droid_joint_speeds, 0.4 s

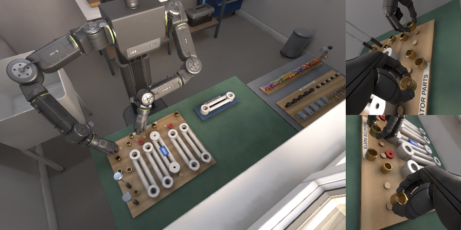R joints 87 80 -122 97 125 -28 -62, 437 -383 831, 0 0 -100, 66 75 0, 19, tips 13 22 104, 21 54 105, 5 53 105, -8 34 53, -18 33 47. L joints 58 -3 -92 85 32 -60 47, 410 -212 832, 0 0 -100, -63 77 0, 19, tips 12 -21 104, 21 -53 106, 5 -52 105, -8 -34 52, -18 -33 48. Torso joints 738. Base. Camera 854 -307 1642, -45 31 -84, 54 84 2

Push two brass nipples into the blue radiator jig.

[0.12, -0.26, -0.02, 0.47, -1.08, 0.14, 1.38, 0.94, 0.003, 0.011, -0.002, -0.002, -0.005, 0.000, 0.000, 0.000, 0.000, 0.000, 0.000, -0.004, -0.001, 0.002, -0.005, 0.12, 0.69, 0.02, 0.72, 0.02, -0.15, 0.27, 0.96, 0.001, -0.010, -0.001, -0.002, 0.009, -0.005, 0.000, 0.006, -0.001, 0.000, 0.000, -0.006, 0.000, 0.001, -0.003, 0.001, 0.000, 0.000, 0.000]
